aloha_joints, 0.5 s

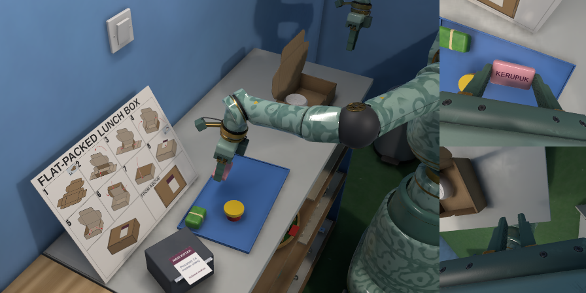R joints 78 59 -72 118 120 -100 89, 429 -219 140, 0 24 -97, -2 -97 -24, 19. L joints 96 68 -101 78 109 -78 45, 534 510 92, 20 5 -98, 20 -98 -1, 69. Torso joints 315. Base. Camera 60 1347 971, 38 -66 -64, -87 -50 0
[1.669, 1.191, -1.771, 1.367, 1.900, -1.355, 0.787, 0.63, 1.369, 1.027, -1.265, 2.055, 2.092, -1.752, 1.558, 0.18, 0.315, 0.000, 0.000, 0.000]

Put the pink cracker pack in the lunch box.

[1.688, 1.167, -1.784, 1.820, 1.760, -1.440, 1.250, 0.58, 1.370, 1.027, -1.265, 2.056, 2.092, -1.752, 1.558, 0.18, 0.315, 0.000, 0.000, 0.000]
